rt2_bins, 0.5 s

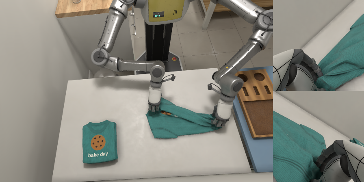R 659 -128 31, 0 0 -100, 96 -29 0, 26, tips 15 30 134, 25 71 135, 7 71 135, -11 72 132. L 773 179 34, -1 0 -100, -97 24 1, 26, tips 15 -30 134, 24 -72 135, 6 -71 135, -11 -72 131. Base. Camera 1007 -203 938, -45 -3 -89, 9 99 -8

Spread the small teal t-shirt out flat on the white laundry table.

0 128 128 133 128 128 128 150 127 124 128 128 133 128 128 134 128 128 134 128 128 128 133 128 128 128 151 127 133 128 128 123 128 128 122 128 128 122 128 128 128 128
